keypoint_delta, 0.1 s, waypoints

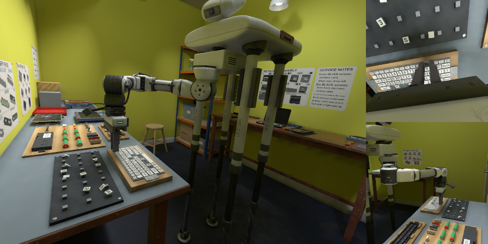R -232 236 577, -1 100 -1, -61 0 79, 14. Base. Camera 284, 2 21 98, 100 -8 0

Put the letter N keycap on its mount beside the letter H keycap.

R572506501498500505503500497 B500500500
